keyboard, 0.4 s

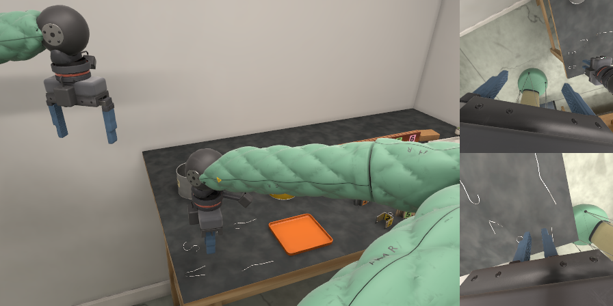R -51 571 602, 0 100 0, 19 0 -98, 22. L -306 302 649, 0 100 0, 97 0 -25, 110. Camera 631, 0 47 88, 100 1 0

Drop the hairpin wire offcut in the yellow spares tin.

R> a12 f19 s16 q1
